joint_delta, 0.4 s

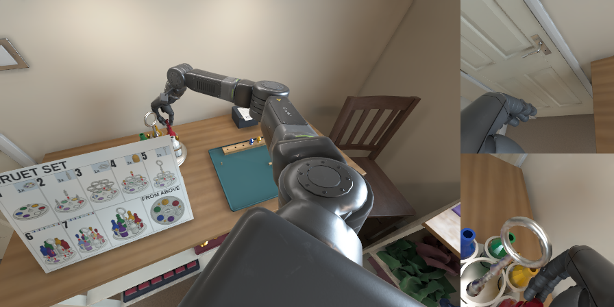R joints 77 55 -74 67 88 -55 -13, 608 -396 152, -1 -3 -100, 93 37 -2, 13, tips 15 30 124, 24 55 125, 7 60 125, -10 43 56, -22 42 51. L joints 97 29 -46 78 56 -108 33, 567 210 458, 0 0 -100, -100 0 0, 96, tips 15 12 123, 21 -106 124, 4 -106 125, -13 -107 122, -28 -104 102. Torso joints 312. Base. Head -54 46. Camera 53 -66 603, 39 -56 -73, -81 -59 2

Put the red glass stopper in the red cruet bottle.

R489497500496498511498487t500509498i499496499m500495498r500500500l500500500 B500500500
